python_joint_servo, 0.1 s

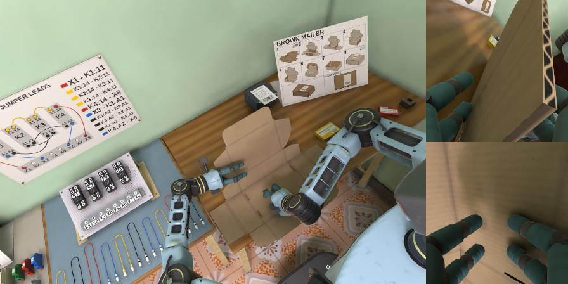R joints 74 10 -106 115 -146 94 111, 388 35 26, 59 0 -81, -81 0 -59, 25, tips 19 -22 131, 19 18 130, -19 18 130, -19 -22 131. L joints 59 45 -75 72 -26 66 -141, 519 90 116, -7 -97 -21, -68 -11 73, 48, tips 19 32 131, 19 -32 131, -19 -35 131, -19 32 131. Torso joints 659. Base. Camera 105 281 888, 59 -18 -79, -50 -85 -18
right.servo_j([1.296, 0.171, -1.846, 2.012, -2.547, 1.632, 1.944])
right.gripper.move(0.025)
right.move_thumb(0.019, -0.022, 0.131)
right.move_index(0.019, 0.018, 0.130)
right.move_middle(-0.019, 0.018, 0.130)
right.move_ring(-0.019, -0.022, 0.131)
left.servo_j([1.035, 0.781, -1.310, 1.250, -0.452, 1.149, -2.468])
left.gripper.move(0.048)
left.move_thumb(0.019, 0.032, 0.131)
left.move_index(0.019, -0.032, 0.131)
left.move_middle(-0.019, -0.035, 0.131)
left.move_ring(-0.019, 0.032, 0.131)
torso.move(0.659)
base.move(0.000, 0.000, 0.000)

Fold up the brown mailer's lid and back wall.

right.servo_j([1.289, 0.169, -1.858, 1.999, -2.558, 1.622, 1.946])
right.gripper.move(0.038)
right.move_index(0.019, 0.032, 0.133)
right.move_middle(-0.019, 0.032, 0.133)
left.servo_j([0.937, 0.913, -1.247, 1.482, -0.481, 1.075, -2.770])
left.move_index(0.019, -0.032, 0.132)
left.move_middle(-0.019, -0.025, 0.130)
left.move_ring(-0.019, 0.032, 0.132)
